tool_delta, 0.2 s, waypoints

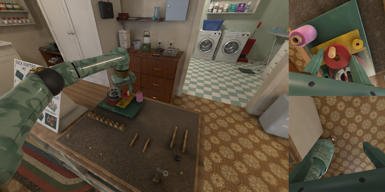R 447 236 23, 0 100 -1, 91 0 -41, 110. L -110 369 508, 0 100 1, -87 0 -49, 55. Base. Camera 468, 0 60 80, 100 0 0

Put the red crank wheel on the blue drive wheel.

R500500500 L501500508500500500490 B500500500
